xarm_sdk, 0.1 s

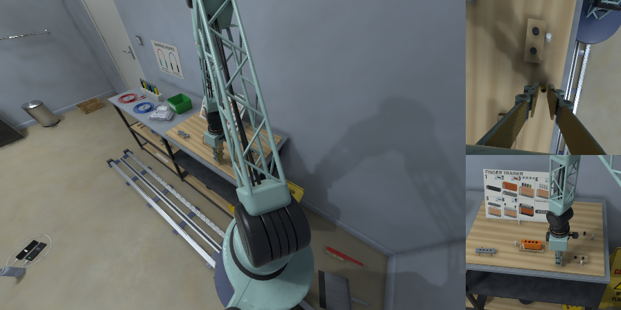R 510 -334 58, 0 0 -100, 0 100 0, 21. Base. Camera 27 148 860, 40 -52 -75, -80 -60 0
arm.set_servo_cartesian([510.5, -333.9, 57.6, 180.0, -0.1, 179.8])
arm.set_gripper_position(102)
base.move(0.0, 0.0, 0.0)

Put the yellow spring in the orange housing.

arm.set_servo_cartesian([510.5, -333.9, 57.7, 180.0, 0.0, 179.8])
arm.set_gripper_position(42)
base.move(0.1, 0.0, 0.0)
